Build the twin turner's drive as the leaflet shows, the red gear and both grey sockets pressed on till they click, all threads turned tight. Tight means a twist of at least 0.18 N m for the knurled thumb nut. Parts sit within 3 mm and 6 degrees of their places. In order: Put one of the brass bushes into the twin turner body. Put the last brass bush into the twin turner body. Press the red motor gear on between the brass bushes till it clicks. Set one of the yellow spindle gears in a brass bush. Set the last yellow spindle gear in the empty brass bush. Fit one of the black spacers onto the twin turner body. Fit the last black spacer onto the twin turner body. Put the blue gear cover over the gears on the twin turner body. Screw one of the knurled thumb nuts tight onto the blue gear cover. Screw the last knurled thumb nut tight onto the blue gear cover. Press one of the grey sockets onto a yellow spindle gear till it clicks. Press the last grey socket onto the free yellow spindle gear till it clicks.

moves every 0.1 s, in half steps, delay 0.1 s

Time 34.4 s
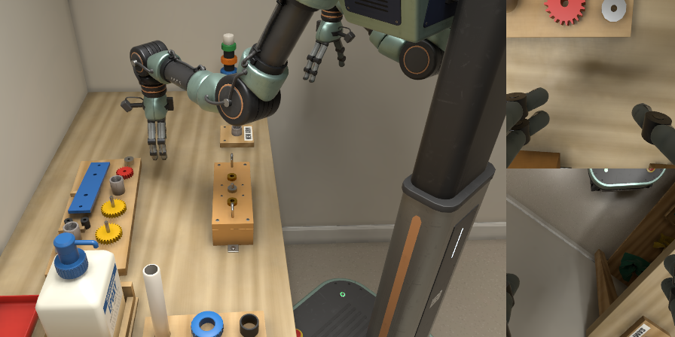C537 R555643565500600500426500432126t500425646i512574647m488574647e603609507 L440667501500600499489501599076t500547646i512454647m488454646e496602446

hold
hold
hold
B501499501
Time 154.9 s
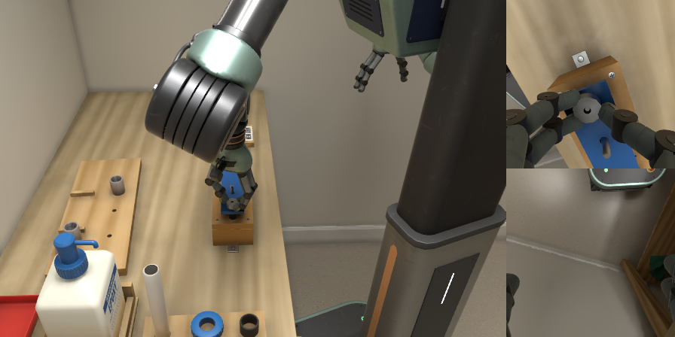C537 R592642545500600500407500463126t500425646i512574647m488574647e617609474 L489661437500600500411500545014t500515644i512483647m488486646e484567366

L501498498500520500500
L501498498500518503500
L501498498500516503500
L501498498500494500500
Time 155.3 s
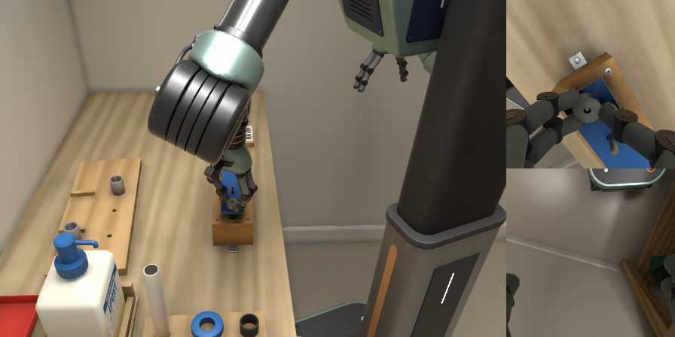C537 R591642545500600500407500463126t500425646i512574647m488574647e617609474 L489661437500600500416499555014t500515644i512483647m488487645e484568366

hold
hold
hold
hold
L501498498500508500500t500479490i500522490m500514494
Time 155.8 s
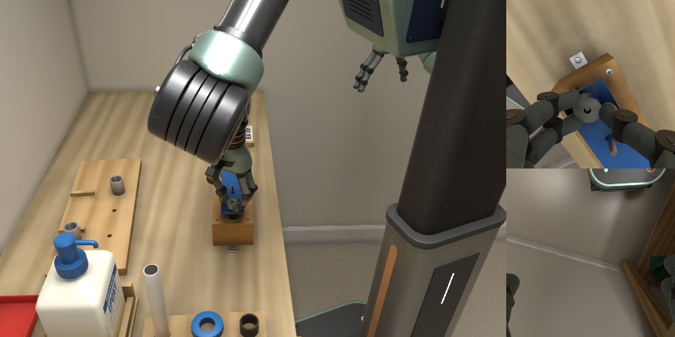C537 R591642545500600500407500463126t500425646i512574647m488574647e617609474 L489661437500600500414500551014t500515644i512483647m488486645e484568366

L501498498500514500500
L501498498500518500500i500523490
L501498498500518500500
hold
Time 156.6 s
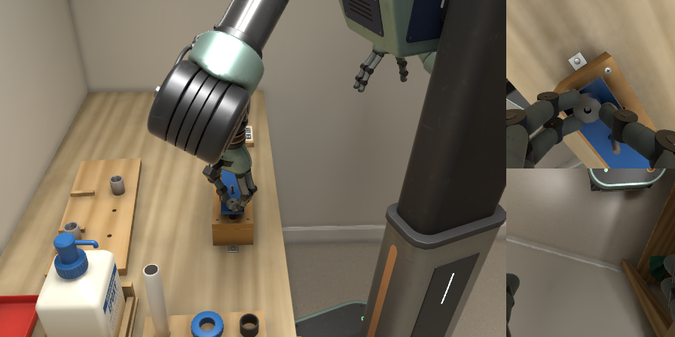C537 R591642545500600500407500463126t500425646i512574647m488574647e617609474 L489661437500600500418500557013t500515644i512483647m488487645e484568366

hold
Lt500489496i500512496m500507498
Lt500499500i500501500m500501500
Lt500501500i500499500m500499500
Lt500503500i500498500m500497500
Lt500503499i500497499m500496499
Lt500506500i500495500m500493500
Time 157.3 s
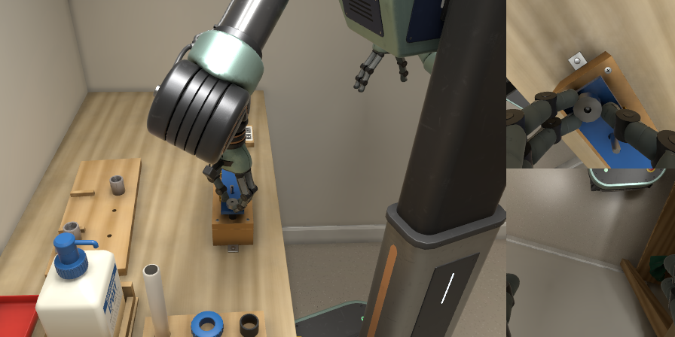C537 R592642545500600500407500463126t500425646i512574647m488574647e617609474 L490661437500600500418500557019t500518645i512481647m488484646e484568366

Lt500506500i500495499m500492500
Lt500504501i500497500m500492501
Lt500502501m500496501
Lt500501501m500499501
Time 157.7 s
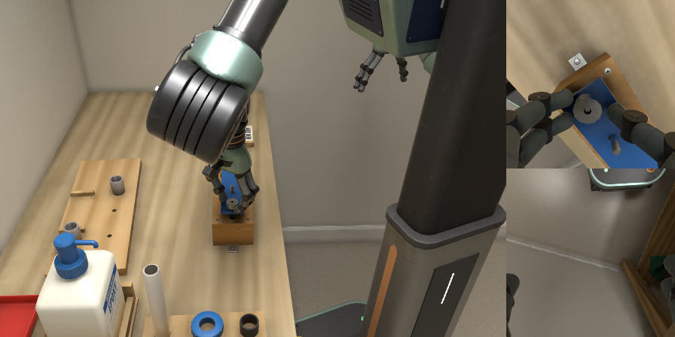C537 R591642545500600500407500463126t500425646i512574647m488574647e617609474 L489661437500600500418500557031t500524645i512476646m488476646e484568366

L503490500
L503476500m500501500
L498464509500494500500
L490458523500486500500
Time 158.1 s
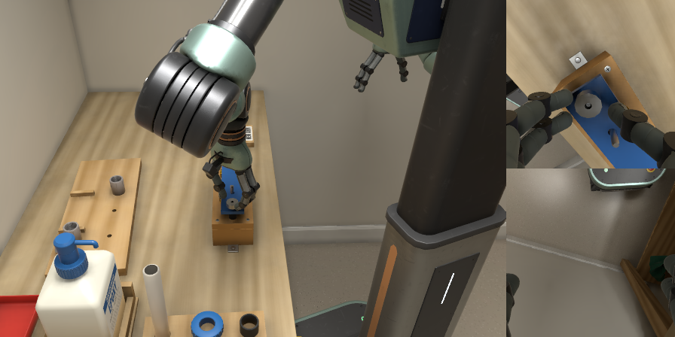C537 R592642545500600500407500463126t500425646i512574647m488574647e617609474 L489657438500600500417500556032t500525646i512476646m488476647e478564367

L486464541500476500500
L482476551500466500500
L481488555500460500500
L481494555500458500500
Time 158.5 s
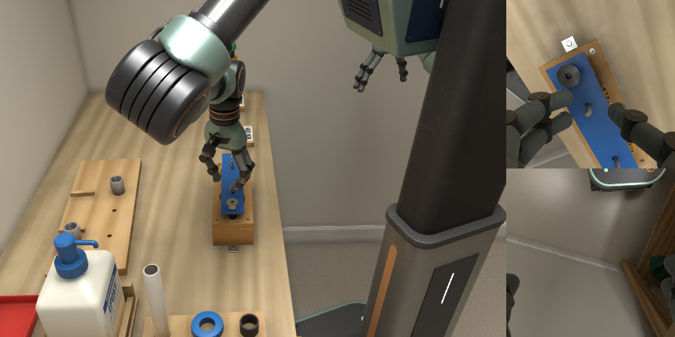C537 R591642545500600500407500463126t500425646i512574647m488574647e617609474 L486652446501600500409500540032t500525646i512476646m488476647e472565372

L479498554502458501500
L477500554502460501500
L472500553500460500500
L466500548500458500500
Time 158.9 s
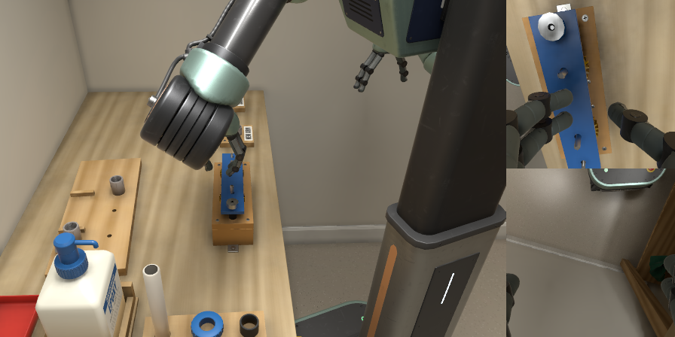C537 R592642545500600500407500463126t500425646i512574647m488574647e617609474 L482652457500600501401500513032t500525646i512476646m488476647e479578377

L459502541500458500500
L454502534500460500500
L451500529500460503500
L449500522500460503500
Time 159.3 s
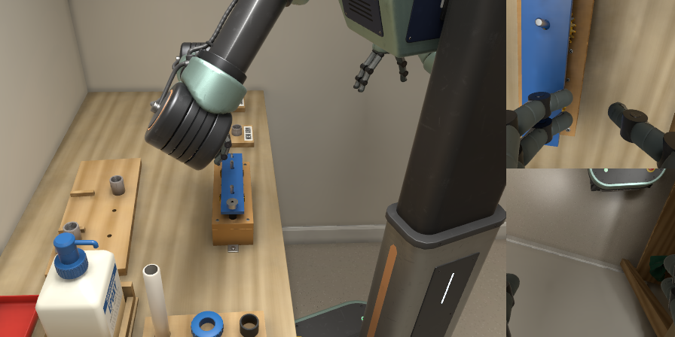C537 R591642545500600500407500463126t500425646i512574647m488574647e617609474 L471653466500600500402500479032t500525646i512476646m488476647e476585388

L446500516502460501500
L443500511500460500500
L441500507500460500500
L442500502500460500500
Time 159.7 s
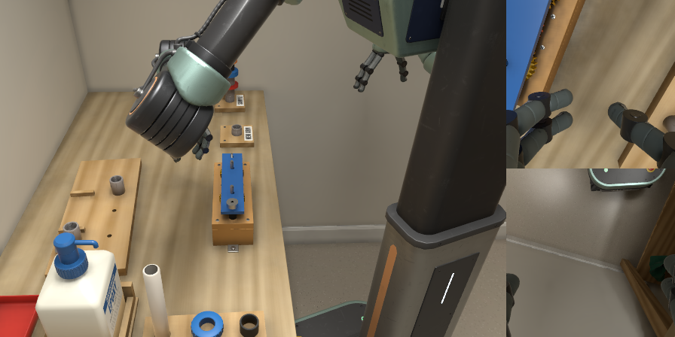C537 R591642545500600500407500463126t500425646i512574647m488574647e617609474 L460653470500600500412500453032t500525646i512476646m488476647e469582392

L442500500502460501500
L443500498502460501500
L443498495502460501500
L443498492500460500500
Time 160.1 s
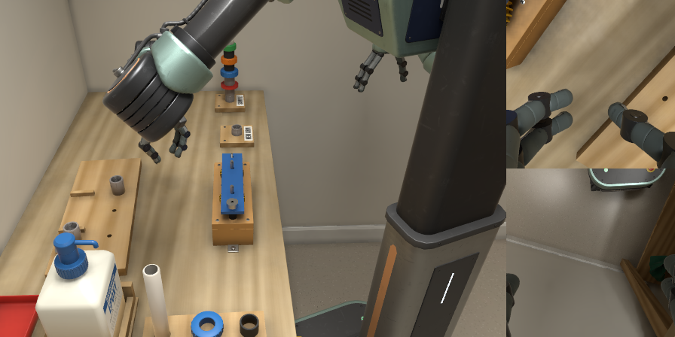C537 R591642545500600500407500463126t500425646i512574647m488574647e617609474 L449654470500600500427500432032t500525646i512476646m488476647e464578393

L443500490500460500500
L443500490500458500500
L442500487500458500500
L445500484502460501500
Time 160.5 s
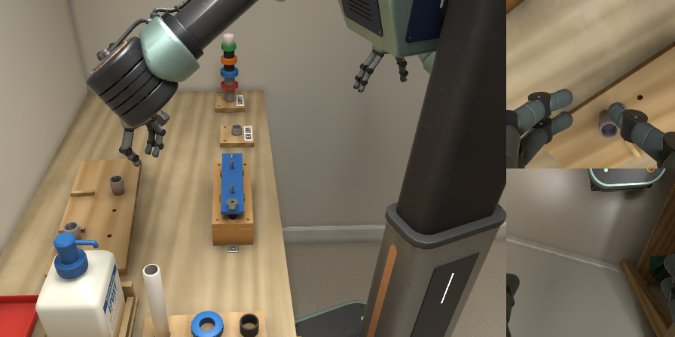C537 R591642545500600500407500463126t500425646i512574647m488574647e617609474 L437654468500600500449500414032t500525646i512476646m488476647e458572395

L445500478502460501500
L447502472499460502500
L448502471500460500500
L453502469500460500500
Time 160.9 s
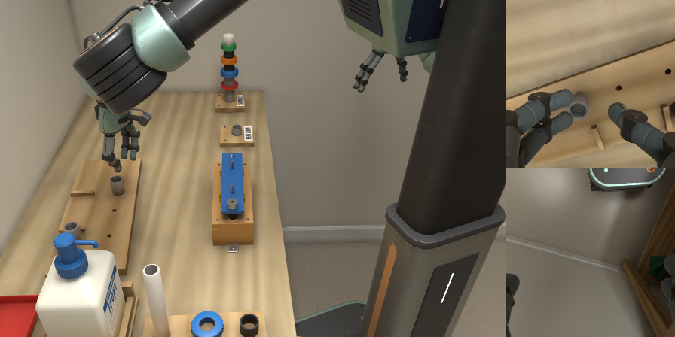C537 R591642545500600500407500463126t500425646i512574647m488574647e617609474 L424655463500600500479500402032t500525646i512476646m488476647e454567396

L455504463500460500500
L459504459499460502500
L460504454500458503500
L467504453502460501500
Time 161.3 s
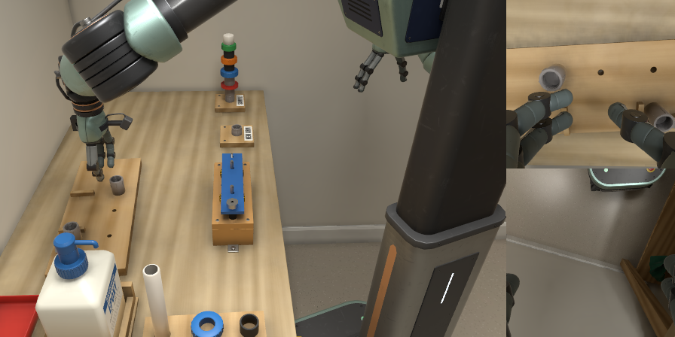C537 R591642545500600500407500463126t500425646i512574647m488574647e617609474 L414656456500600500508500400032t500525646i512476646m488476647e452562395

L471506448500460500500
L474506445500460500500
L479506445500460500500
L484506443500460500500
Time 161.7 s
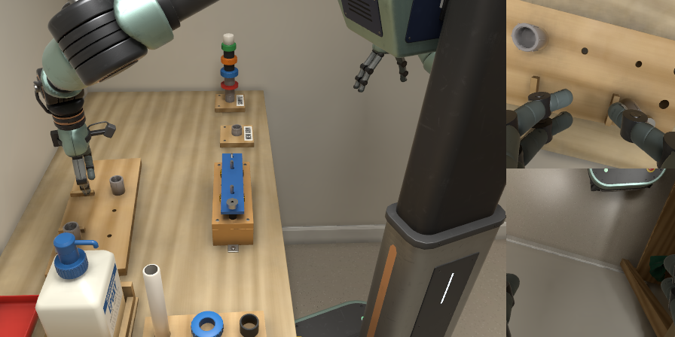C537 R591642545500600500407500463126t500425646i512574647m488574647e617609474 L409658447500600500532500405032t500525646i512476646m488476647e450557394

L486506443500460500500
L485508441500458500500
L485508441500458500500
L485510441500460500500
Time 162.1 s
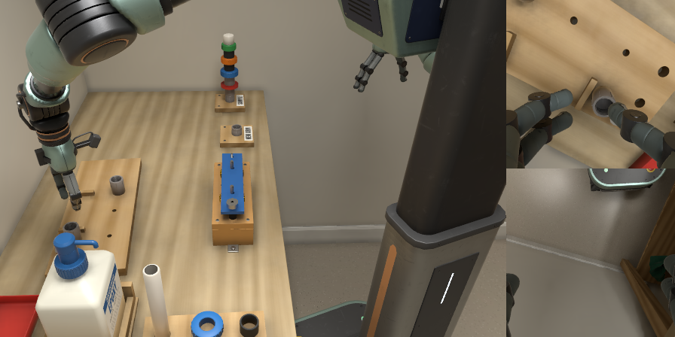C537 R591642545500600500407500463126t500425646i512574647m488574647e617609474 L405660435500600500558500419032t500525646i512476646m488476647e448549393

L486514443500460500500
L488518444500460500500
L490524451500466500500
L492530461499478502500
